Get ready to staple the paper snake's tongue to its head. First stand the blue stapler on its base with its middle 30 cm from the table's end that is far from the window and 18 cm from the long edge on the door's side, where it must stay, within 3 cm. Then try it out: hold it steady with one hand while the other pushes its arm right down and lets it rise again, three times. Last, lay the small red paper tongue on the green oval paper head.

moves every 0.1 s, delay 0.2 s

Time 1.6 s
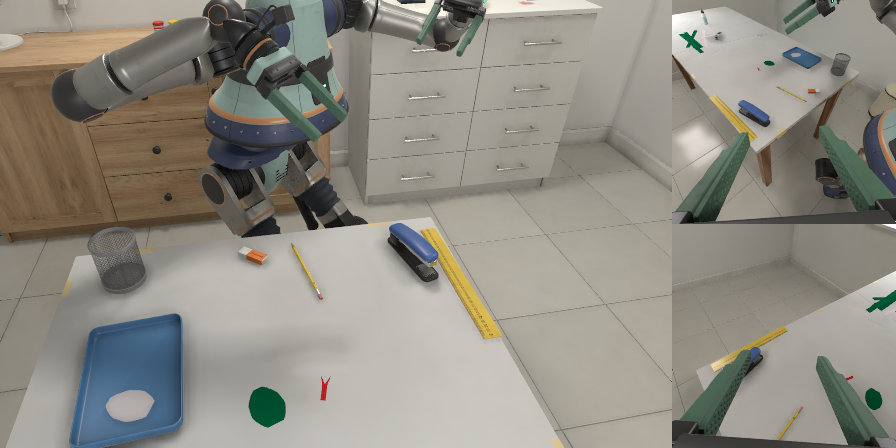C537 R501584431570558458449500414075e391578453 L554579516452556432414487550080e576597607

R537522513500518499500e568482472
R534524518500517500500
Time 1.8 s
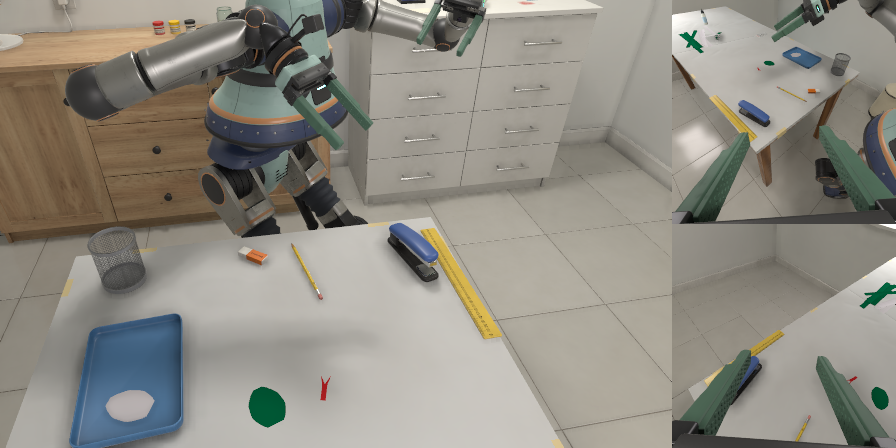C537 R510588431565558450439500421075e402574445 L554579516452556432414487550080e576597607

R531525521499516500500
R530527523500516500500
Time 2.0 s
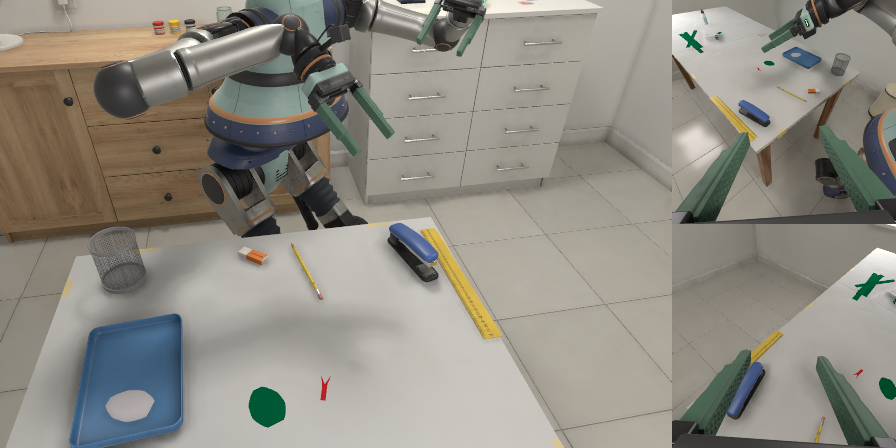C537 R518593435558558442429500430075e416570439 L554579516452556432414487550080e576597607

R530526524500516500500
R527524523500515500500e571498512
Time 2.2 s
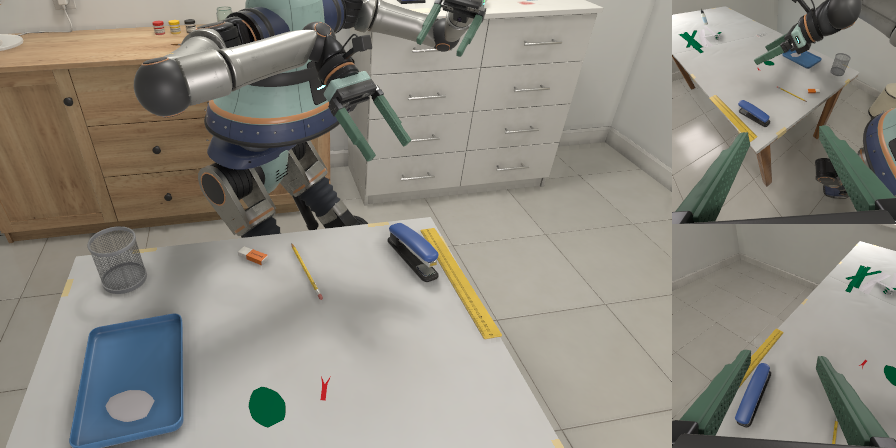C537 R523598438552557437423500436075e433568435 L554579516452556432414487550080e576597607

R522521520500512500500e557492517
R514512513500508499500e534490513
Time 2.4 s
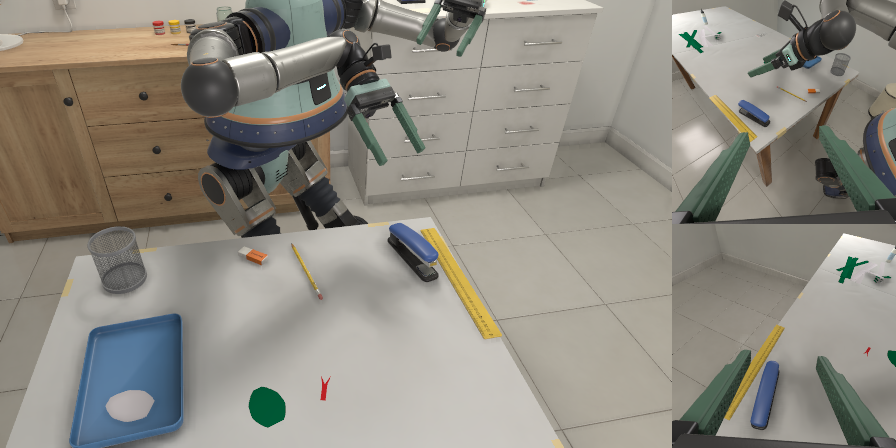C537 R530603444544558431416500446075e451569436 L554579516452556432414487550080e576597607

R506505505e513493506
Re501497501
